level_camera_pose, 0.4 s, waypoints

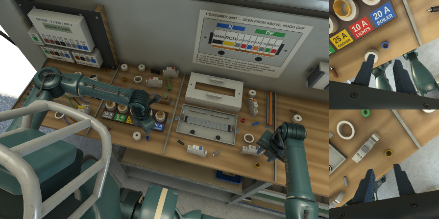R 382 819 276, 0 100 1, 74 0 -67, 35. L -91 826 399, 0 100 -1, 56 0 -83, 35. Base. Camera 943, -1 86 51, 100 1 0
R595705319500600501574500433035 L477707350500600499556500417035 B500500500

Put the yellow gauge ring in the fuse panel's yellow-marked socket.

R598729317500600500571500430035 L478729349500600500551500414035
